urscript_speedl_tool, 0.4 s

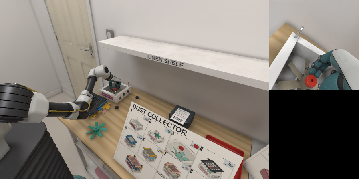R -164 584 903, -1 100 0, 67 0 74, 32, tips 15 23 124, 24 70 126, 7 70 126, -10 40 66, -21 39 60. Base. Camera 647, -1 55 83, 100 1 0

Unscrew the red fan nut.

speedl(in_tool([0.004, 0.002, -0.001, 0.00, 0.01, 1.66]), a=5)
rq_move(202)
set_thumb([0.000, 0.016, 0.001])
set_index([0.001, -0.019, 0.000])
set_middle([0.000, -0.012, 0.000])
set_ring([0.000, 0.000, 0.000])
set_little([0.000, 0.000, 0.000])
set_base([0.000, 0.000, 0.000])
